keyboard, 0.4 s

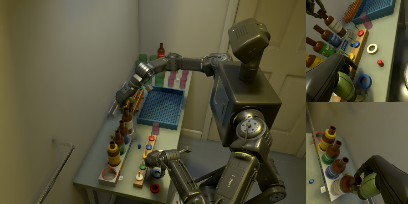R -117 839 936, 0 100 0, -89 1 -45, 10, tips 15 28 124, 16 60 125, 7 45 63, -10 43 56, -22 41 51. L 39 975 699, 0 100 -1, 53 -1 -85, 41, tips 15 -8 124, 15 -85 125, 6 -43 74, -10 -40 66, -21 -39 59. Base. Camera 1021, 1 64 77, 100 -2 0

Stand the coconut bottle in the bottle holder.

R> d1 f22 s1 x10 thumb 1 1 0 index 0 1 1 L> x1
